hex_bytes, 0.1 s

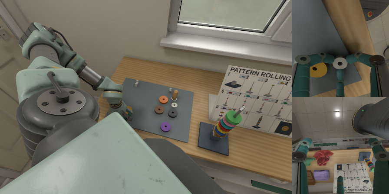R 536 230 -131, 0 100 0, -67 0 74, 142, tips 0 -82 147, 71 41 147, -71 41 147. L -140 688 371, -1 100 -1, -23 -1 -97, 31, tips 0 24 133, 21 -12 132, -20 -12 132. Base. Head 48 52. Camera 695, 0 79 61, 100 0 0

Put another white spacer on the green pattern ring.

800800800800800800000800800800800800800800800800800800800800800800E6A800800800800800800800800800800800800800800
